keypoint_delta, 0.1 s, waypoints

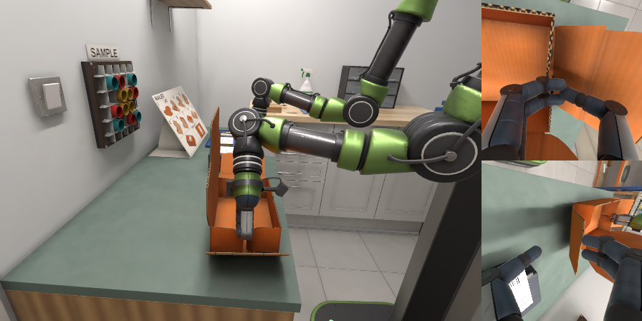R 59 309 865, -10 71 -69, 10 -69 -72, 57, tips 0 -38 136, 12 36 136, -12 36 136. L 20 362 444, 0 100 -9, 1 -9 -100, 0, tips 0 6 128, 12 -3 129, -12 -2 127. Base. Camera 1240, 1 38 93, 100 -3 0

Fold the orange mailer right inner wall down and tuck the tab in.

R500519500500502503501496496i500500500m500500500 L500508499500499494500500502t500500500i500500501m500497503 B500500500
